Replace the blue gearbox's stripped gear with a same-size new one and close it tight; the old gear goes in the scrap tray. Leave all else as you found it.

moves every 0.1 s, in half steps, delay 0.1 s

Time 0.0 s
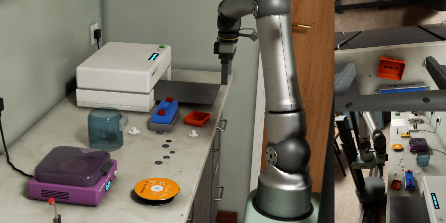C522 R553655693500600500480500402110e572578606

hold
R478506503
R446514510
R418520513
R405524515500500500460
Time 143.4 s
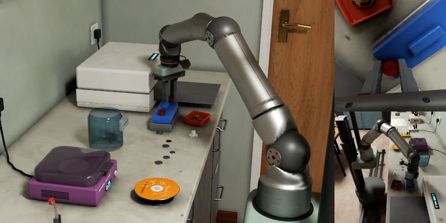C522 R505682712500600500422500438025e543602633

R500502500500606500500
R500502500500606500500
R500502500500606500500
R500502500500606500500
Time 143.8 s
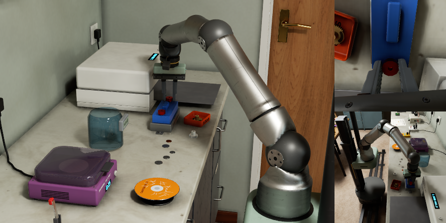C522 R505682712500600500401500515025e538604630

R500502500500606500500
R500502500500606500500
R500502500500606500500
R500502500500606500500
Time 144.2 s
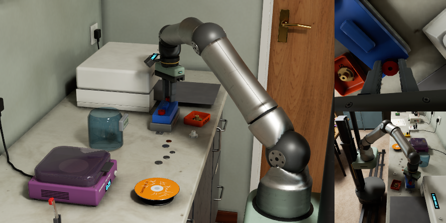C522 R505682712500600500443500582025e533606628

R500502500500606500500
R500502500500606500500
R500502500500606500500
R500502500500606500500
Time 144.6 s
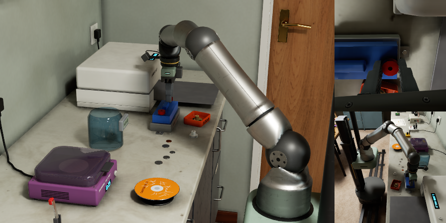C522 R505682712500600500522500598025e529608626

R500502500500606500500
R500502500500606500500
R500502500500606500500
R500502500500582500500
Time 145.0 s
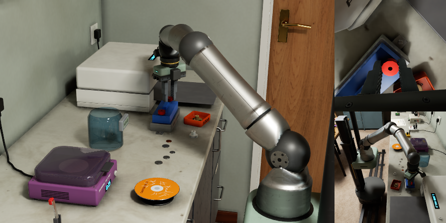C522 R505682712500600500586500551025e524611624

R500502500500538500500
hold
hold
R500502500500500500510
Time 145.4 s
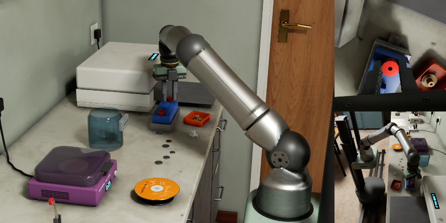C522 R505682712500600500597500526025e522613624

R500502500500500500508
hold
hold
R500500500500492500500
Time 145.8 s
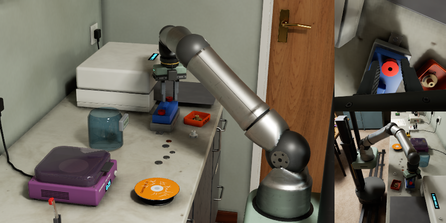C522 R505682712500600500597500526033e522613624

R500500500500454500500e502496501
R500500500500414500500
R500500500500398500500
R502498501500394500500
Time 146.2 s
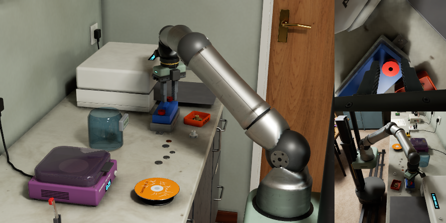C522 R505682712500600500576500565033e523612624

R500498500500394500500
R500500500500394500500
R500500500500394500500
R500500500500394500500
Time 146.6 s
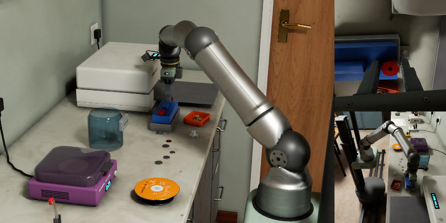C522 R505682712500600500504500600033e528608626

R500500500500394500500
R500500500500394500500
R500500500500394500500
R500498500500394500500
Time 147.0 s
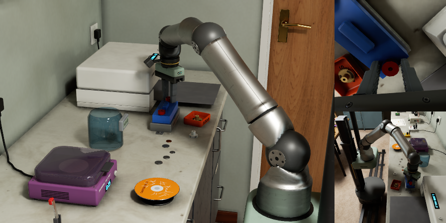C522 R505682712500600500430500571033e533605628

R500500500500394500500
R500500500500394500500
R500500500500394500500
R500500500500394500500
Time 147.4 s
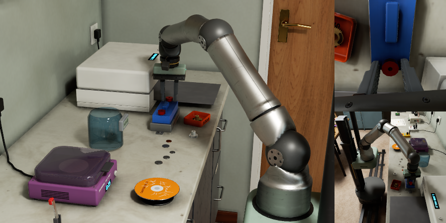C522 R505682712500600500400500497033e538603630

R500500500500396500500
R500500500500396500500
R500500500500394500500
R500500500501394498500
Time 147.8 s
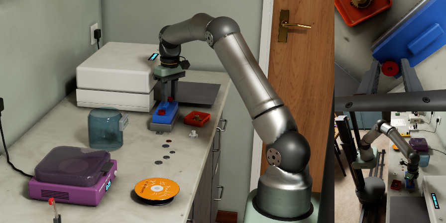C522 R505682712500600500434500425033e543602633

R500500500501394498500
R500500500500394500500
R502500501500394500500
R500500500500394500500
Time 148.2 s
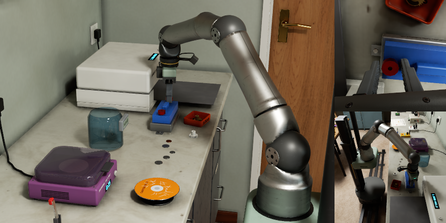C522 R505682712500600500510500401033e548602635

R500500500500394500500
R500500500500394500500
R500500500500394500500
R500500500500394500500
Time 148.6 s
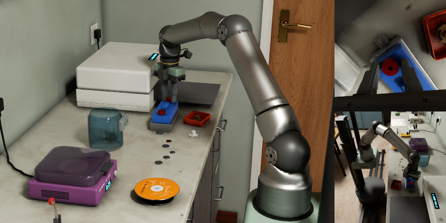C522 R505682712500600500580500439033e552602638

R500500500500394500500
R500500500500396500500
R500500500500396500500e512504508
R500500500500402500500
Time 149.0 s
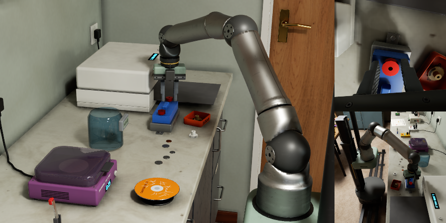C522 R505682712500600500599500516033e557603641

R498500499500438500500
R502500501
hold
R500500500500500500468
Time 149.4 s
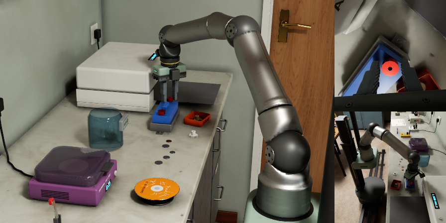C522 R505682712500600500586500552033e558603642

hold
hold
hold
R500500500500508500500
R500500500500546500500
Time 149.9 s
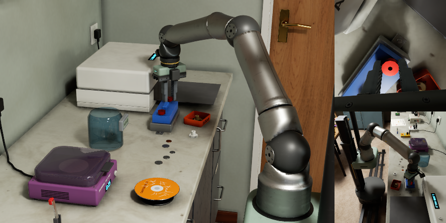C522 R505682712500600500586500552025e559603642

R500500500500586500500
R500500500500604500500
R500500500500606500500
R500500500500606500500
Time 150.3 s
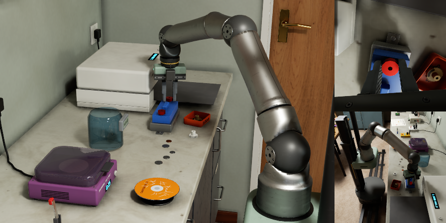C522 R505682712500600500600500499025e556602640

R500500500500606500500
R500500500500606500500
R500500500500606500500
R500500500500606500500
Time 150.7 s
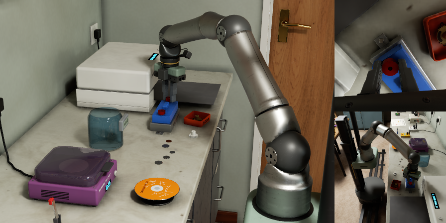C522 R505682712500600500567500426025e551602637

R500500500500606500500
R500500500500606500500
R500502500500606500500
R500502500500606500500
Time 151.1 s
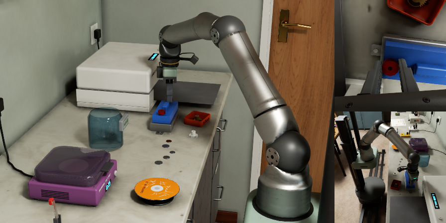C522 R505682712500600500492500400025e547602634

R500502500500606500500
R500502500500606500500
R500502500500606500500
R500502500500606500500
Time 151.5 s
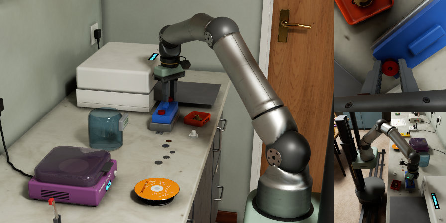C522 R505682712500600500422500438025e542603632

R500502500500606500500
R500502500500606500500
R500502500500606500500
R500502500500606500500
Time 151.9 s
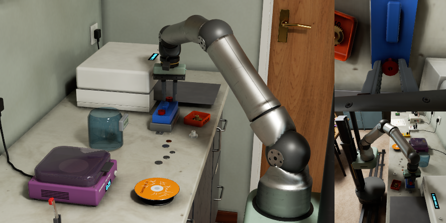C522 R505682712500600500401500515025e537604630

R500502500500606500500
R500502500500606500500
R500502500500606500500
R500502500500606500500
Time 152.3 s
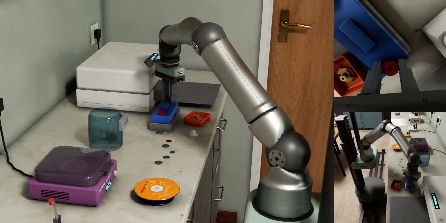C522 R505682712500600500444500583025e533606628

R500502500500606500500
R500502500500606500500
R500502500500606500500
R500502500500606500500
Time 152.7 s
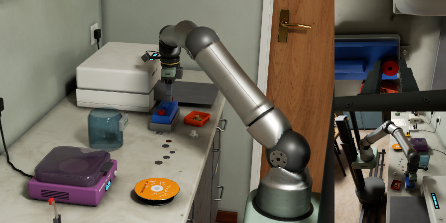C522 R505682712500600500522500598025e528608626

R500502500500604500500
R500502500500604500500e473520491
R500502500500598500500
R500502500500562500500
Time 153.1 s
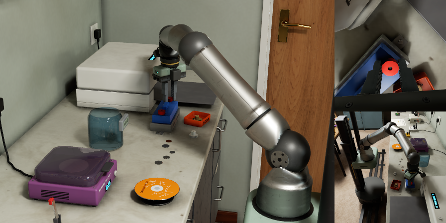C522 R505682712500600500586500551025e523612624

hold
hold
R500502500500500500500
hold
R500502500500500500510
